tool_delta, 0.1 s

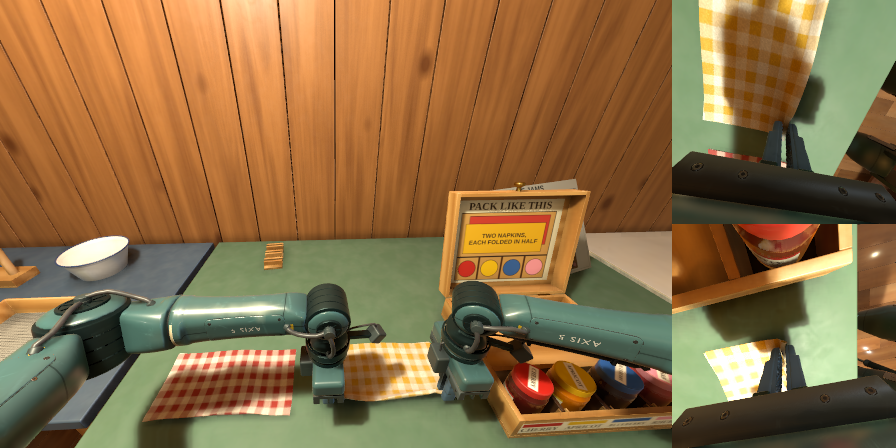R 206 486 261, 0 100 -1, 5 -1 -100, 7. L -14 486 256, -1 100 0, 5 0 -100, 8. Base. Camera 512, 0 46 89, 100 0 0

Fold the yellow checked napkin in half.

R499508508500500500516 L500509508500500501517 B500500500
